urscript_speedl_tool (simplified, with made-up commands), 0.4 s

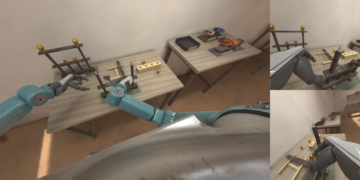R -82 461 392, -41 56 72, 88 4 47, 8, tips 16 30 124, 16 61 125, 6 45 63. L -288 431 321, 66 71 25, 35 0 -94, 37, tips 15 -11 124, 15 -83 126, 6 -44 74. Base. Head -21 57. Camera 634, 0 84 54, 100 0 0

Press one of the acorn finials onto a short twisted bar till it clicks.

right: speedl(in_tool([-0.016, 0.000, 0.012, -0.01, -0.01, -0.02]), a=5)
right: rq_move(255)
right: set_thumb([0.006, 0.038, -0.020])
right: set_index([0.008, -0.032, -0.018])
right: set_middle([0.000, 0.000, 0.000])
left: speedl(in_tool([0.000, 0.000, 0.000, 0.00, 0.00, 0.00]), a=5)
left: rq_move(158)
left: set_thumb([0.000, 0.000, 0.000])
left: set_index([0.000, 0.000, 0.000])
left: set_middle([0.000, 0.000, 0.000])
set_base([0.000, 0.000, 0.000])
set_head([0.00, 0.00])
